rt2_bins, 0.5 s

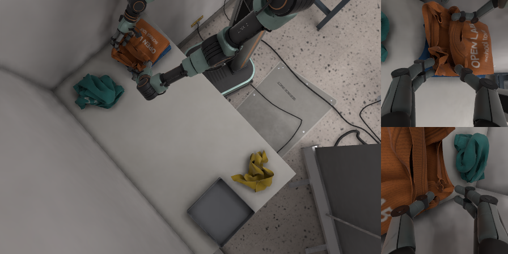R 541 -125 99, 63 23 -74, 70 26 67, 38, tips 0 -29 145, 12 27 146, -12 26 147. L 500 21 93, -5 -66 -75, -88 -33 34, 38, tips 0 29 145, 12 -27 146, -12 -26 147. Base. Camera 481 485 1322, -5 -9 -99, -89 45 0

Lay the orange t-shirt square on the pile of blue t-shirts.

0 133 130 131 128 128 128 182 128 128 128 128 127 128 128 128 128 133 130 127 128 128 128 213 128 122 127 128 133 127 128 135 127 128 128 128
